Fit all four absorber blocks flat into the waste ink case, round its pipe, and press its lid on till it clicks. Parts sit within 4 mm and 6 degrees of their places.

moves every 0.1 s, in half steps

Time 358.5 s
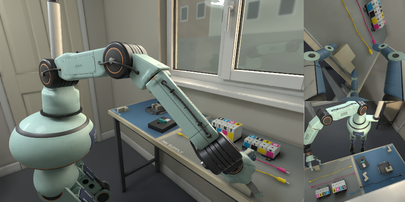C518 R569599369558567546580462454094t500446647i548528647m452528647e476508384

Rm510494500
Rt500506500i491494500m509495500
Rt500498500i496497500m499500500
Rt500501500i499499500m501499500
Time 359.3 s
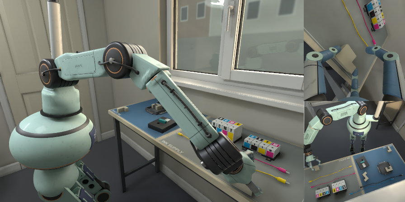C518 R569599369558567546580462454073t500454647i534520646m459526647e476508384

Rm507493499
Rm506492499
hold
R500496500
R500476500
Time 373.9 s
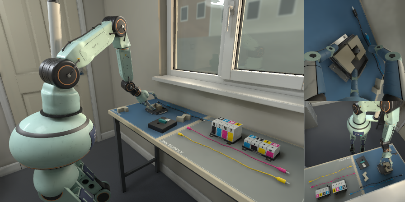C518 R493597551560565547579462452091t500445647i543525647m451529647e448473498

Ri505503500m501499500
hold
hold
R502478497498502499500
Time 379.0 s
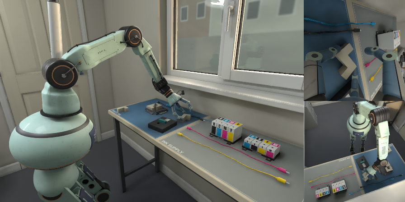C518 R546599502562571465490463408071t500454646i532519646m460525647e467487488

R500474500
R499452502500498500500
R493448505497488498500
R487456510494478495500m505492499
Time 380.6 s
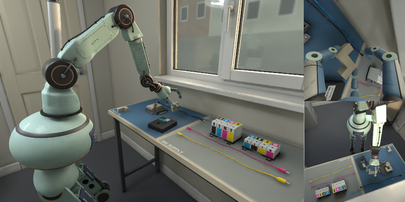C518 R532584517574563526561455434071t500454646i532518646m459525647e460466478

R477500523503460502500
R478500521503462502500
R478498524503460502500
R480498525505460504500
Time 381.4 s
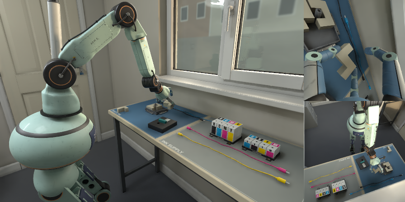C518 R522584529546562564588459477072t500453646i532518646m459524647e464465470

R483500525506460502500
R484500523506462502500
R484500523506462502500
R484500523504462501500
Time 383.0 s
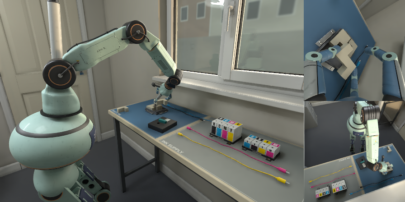C518 R507585546463568563557463573072t500453646i532518646m459524647e474483474

R493508515488474493500
R493514512491480495500
hold
R499504502498498499500
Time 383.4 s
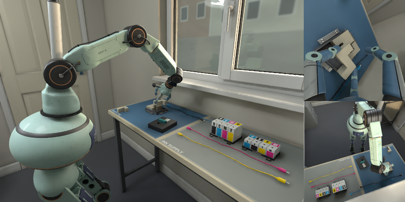C518 R505587548458573555546465582072t500453646i532518646m459524647e474487478

hold
hold
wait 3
R500502500
R497506500501498498500
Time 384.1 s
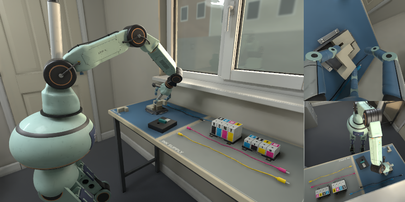C518 R505587548459573555546465582072t500453646i532518646m459524647e474487478

R494508501504498498500
R494510501504498498500
R497510500502498497500
R498510499
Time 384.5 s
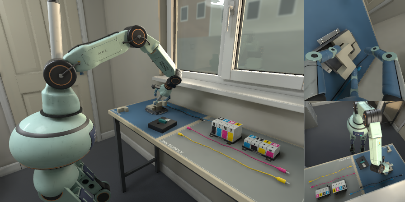C518 R505589548459572556544463581072t500453646i532518646m459524647e474488478

R500510500
R500512500
R500512500
R500512500
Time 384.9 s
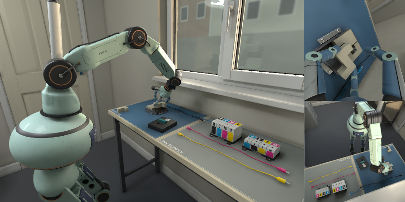C518 R504591548459572555544462582072t500453646i532518646m459524647e475489479

R500510500
R500510500
R500510500
R500512500
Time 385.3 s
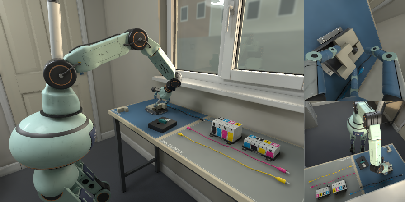C518 R504594548459572555544463582072t500453646i532518646m459524647e475491479

R500512500
R500510500
R500510500
R500512500
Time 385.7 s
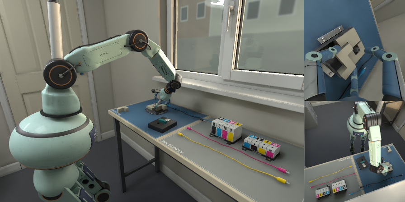C518 R505596548459572555544462582072t500453646i532518646m459524647e476493479

R500512500
R500510500500502500500
R502506501
R500504500
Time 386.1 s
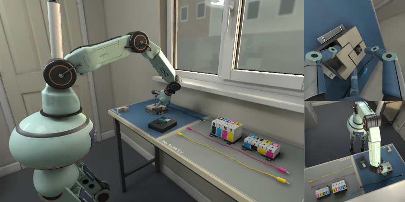C518 R505598548460572556545463581072t500453646i532518646m459524647e476494479

hold
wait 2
Rt500503500m503496500
R500498500t500499500m500500501
R500496500t500498500i502501500m498501500
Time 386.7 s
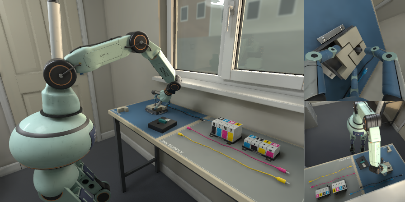C518 R505598548460572556545463581073t500452646i532518646m457525647e476494479

R500496500t500496500i504502500m497502500
R500496500t500491500i514508500m492504499
R500496500i514508501
Rt500497500m498501500
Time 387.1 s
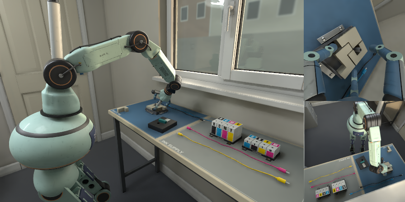C518 R505597548460572556545463581093t500444647i544526646m451528647e476493479

hold
hold
R500474500
R494450501502500501500
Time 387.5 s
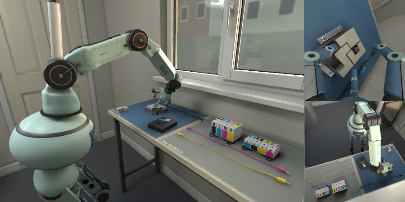C518 R505594548460572556545462581093t500445647i547527647m452527647e475492479

R463448501502502504500
R431458503502504507500t500497500i504502500m497502500
R408472506502506507500
R398486506501506506500t500497500i503502500
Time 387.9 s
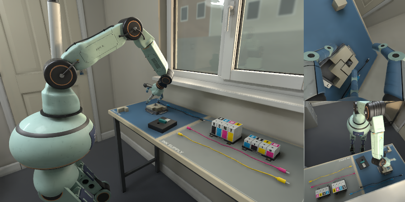C518 R489586549459570559550463578099t500442647i550529647m450529647e469479479

R394494505499504504500
R394498505499502504500
R391500505498500503500
R391500505497500500500
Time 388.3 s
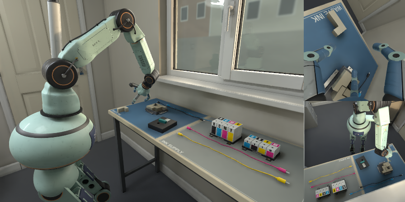C518 R465586551459570559552465578100t500442647i550529647m450529647e460469481

R391502505495498496500
R394506505495496496500
R401512505495494496500
R409518504495492493500
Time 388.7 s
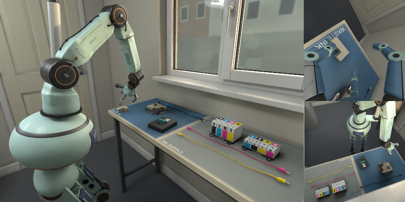C518 R443588552460573555548465580100t500442647i550529647m450529647e450463486

R440528501497494495500
R473536502
R493528499500498500500
hold
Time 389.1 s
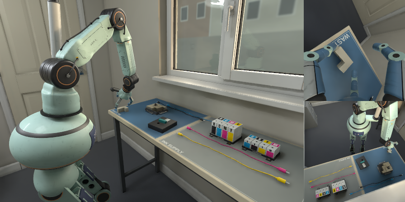C518 R437594552460574554546465582100t500442647i550529647m450529647e448466491

R500500500
hold
hold
hold
hold
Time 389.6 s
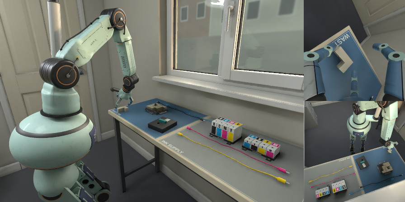C518 R437594552460574554546465582100t500442647i550529647m450529647e448466491

R499512502
R498524503500498500500
R498530503
R499524502
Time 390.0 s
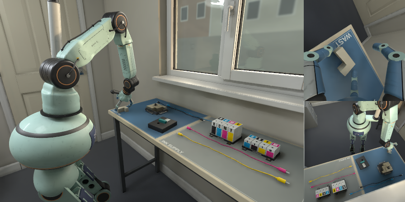C518 R437598553459574553545465582100t500442647i550529647m450529647e449470493

R500514500
hold
R500502500
Rt500508500i495497500m504497500
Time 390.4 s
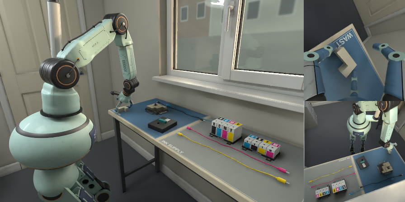C518 R437600553459574553545465582100t500442647i550529647m450529647e450471494

R500500500t500514500i490494500m509494500
Rt500512500i490494500m509495500
Ri491495500m510495500
Rt500498500i496498500m500501500
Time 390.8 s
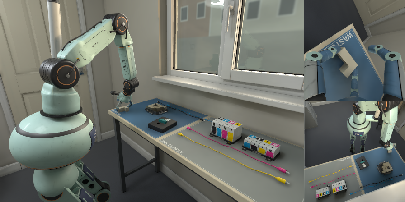C518 R437600553459574553545465582078t500453647i540523647m458525647e450471494

Rt500501500i499499500m501499500
Rt500506499i496497499m504496499
Ri495497499m505495499
Rt500507499i494497499m507494499
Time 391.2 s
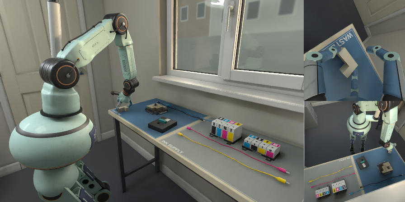C518 R437600553459574553545465582074t500454646i536520646m458525647e450471494

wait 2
Rm506493499
hold
R500496500
R500474500
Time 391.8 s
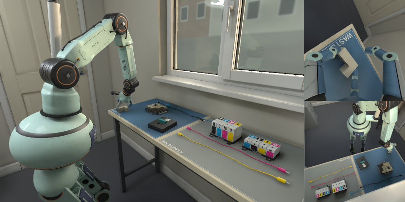C518 R437599553459574553545466582072t500454646i533519646m459526647e450471494

R501454498500502500500
R508452496499512504500
R517462495499524507500
R523474493501532508500
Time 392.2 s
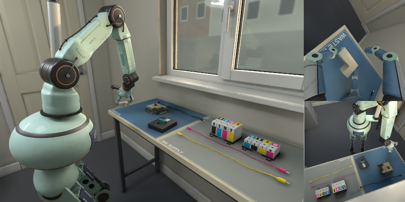C518 R439589552464573558556467576072t500454646i533519646m459526647e447463489

R525486492502536507500
R526492493501538506500m505492499
R526492493499538504500
R527494491499536504500
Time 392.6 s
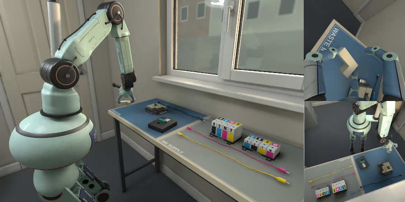C518 R445587550478571566576470557072t500454646i533519646m458525647e447460486

R527496491499536502500
R529494492497538500500
R529494492497538500500
R529496492498538499500
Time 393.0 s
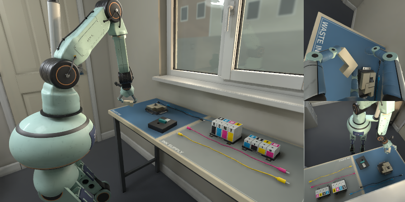C518 R452586549497572569590472534072t500454646i533519646m458525647e445458484

R532498492498538499500
R532498492497538498500
R533498493497538498500
R532498492497536498500
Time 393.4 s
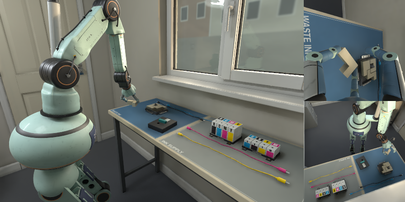C518 R460586547517573566595471508072t500454646i533519646m458525647e442456485

R533498493497538498500
R533498493497538498500
R533498493498538496500
R533500493498538496500
